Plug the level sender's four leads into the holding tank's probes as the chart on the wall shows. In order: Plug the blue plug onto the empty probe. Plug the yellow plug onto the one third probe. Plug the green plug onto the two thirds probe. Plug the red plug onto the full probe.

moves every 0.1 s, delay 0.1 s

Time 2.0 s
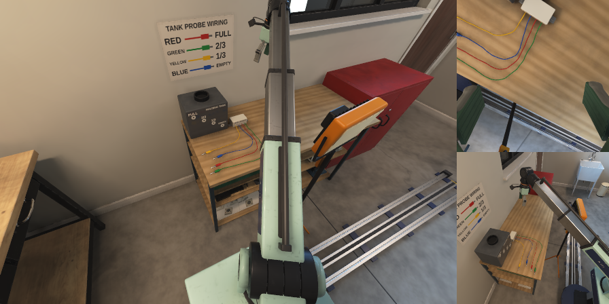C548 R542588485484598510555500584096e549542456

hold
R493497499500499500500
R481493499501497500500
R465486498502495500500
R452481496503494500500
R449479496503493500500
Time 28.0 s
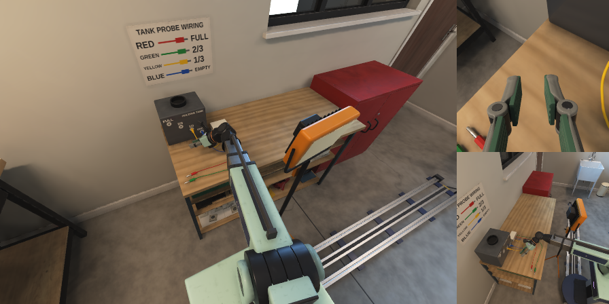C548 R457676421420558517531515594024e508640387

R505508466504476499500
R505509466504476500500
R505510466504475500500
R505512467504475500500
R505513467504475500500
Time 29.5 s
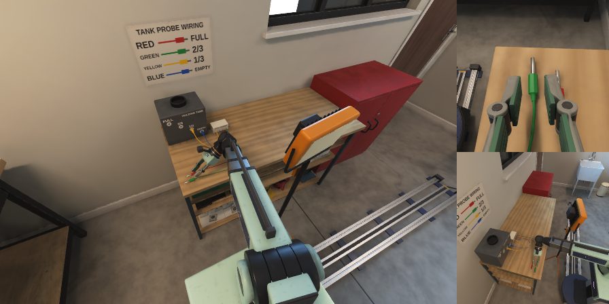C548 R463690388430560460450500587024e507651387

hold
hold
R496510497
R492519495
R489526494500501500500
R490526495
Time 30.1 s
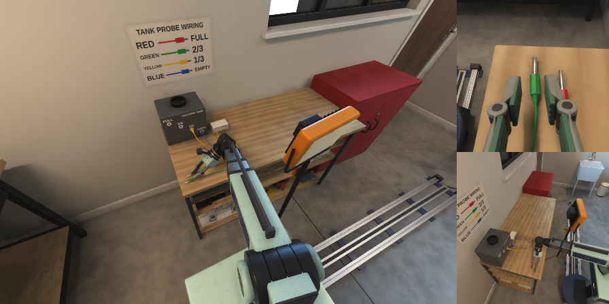C548 R461695387431560460450500587024e506654386

R493521496
R495516497
hold
hold
hold
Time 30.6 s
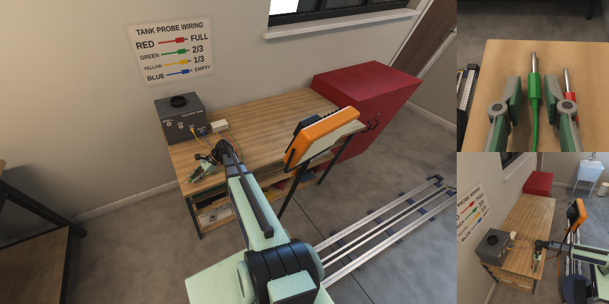C548 R459700386430560460451500587024e504659385

R500501500500500499490
R500501500500500499490
R500501500500500499490
R500501500500500500480
hold
hold
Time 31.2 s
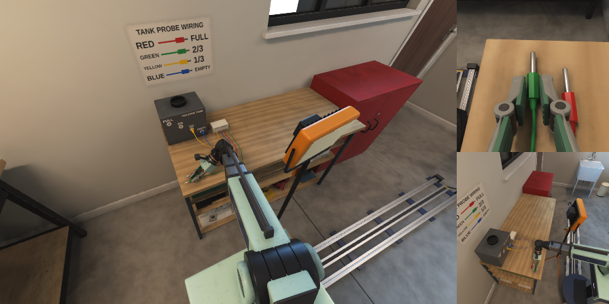C548 R459700386430560461451500587013e504659385

hold
hold
R500495500501503501500
R500489500502507502500
R500482501503513504500
R499478502504518506500
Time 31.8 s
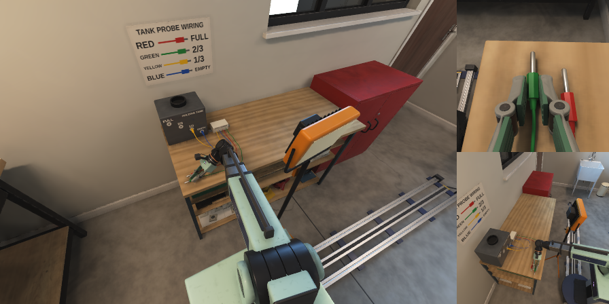C548 R459699386428559464454498589013e506657382

R498477504505522508500
R498477505506523509500
R497478509506523509500
R496479512506523509500
R495481515506523509500
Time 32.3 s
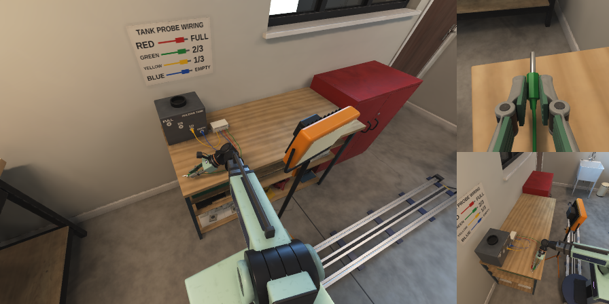C548 R458690388415553491482488598013e511653369

R495483518506523510500
R494485520506523510500
R494488522506523510500
R493489522506523509500
R493490523506523509500
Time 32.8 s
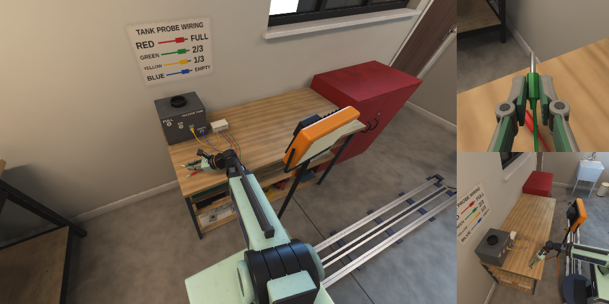C548 R455684396411541522515481597013e511653359

R493491523506523509500
R493491524505523509500
R493491525505524508500
R493491526505524507500
R493491526504525505500
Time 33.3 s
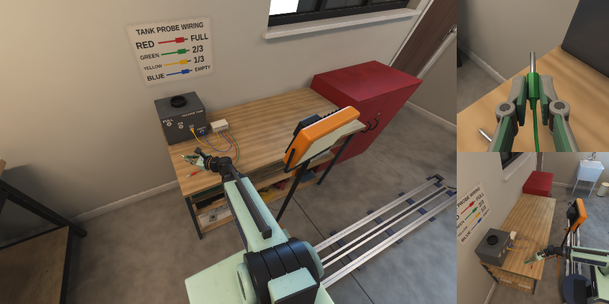C548 R452680405419527552547477586013e505656353

R493491527503525504500
R493490528501525501500
R492490530499525498500
R491490531497524495500
R491489532497524493500
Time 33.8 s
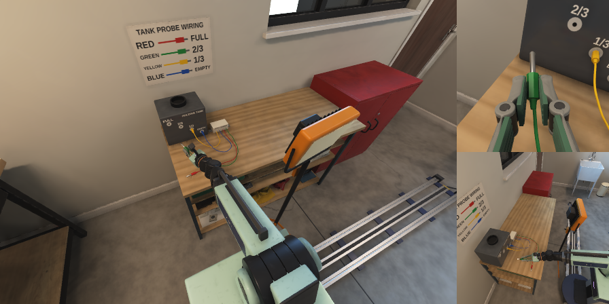C548 R449676417440524576573477564013e492654352

R490488533496523492500
R490486534495522491500
R489486536490520491500
R488488538486517491500
R487493538482511493500
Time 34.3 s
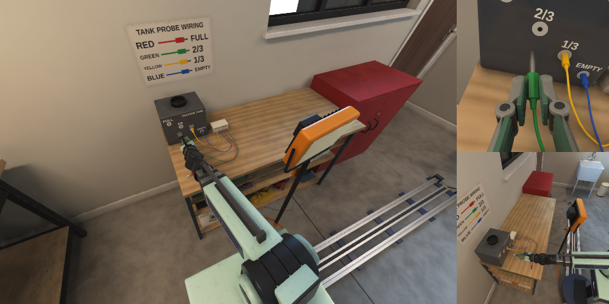C548 R445671430469536588586472542013e474644361

R486498535480506494500
R487501528483502496500
R488502521487500498500
R493502513
R496502507496499500500
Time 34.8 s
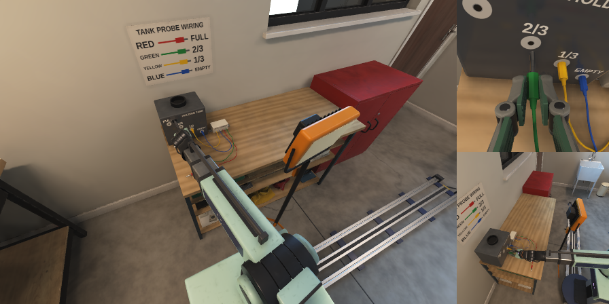C548 R440670442479557580588475541013e465636377

R499501503
hold
hold
hold
R500500502500501500500
R499501503
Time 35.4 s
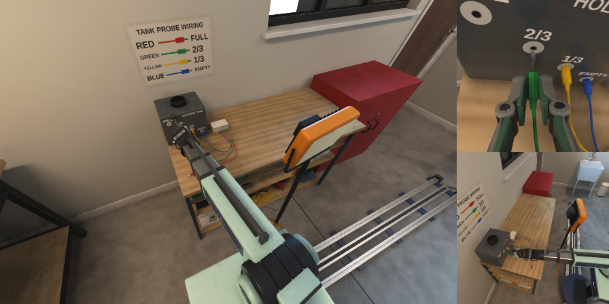C548 R440671443478558578587476543013e465635378

R498501506
R497501508501501500500
R495500512
R494500514
R493500516
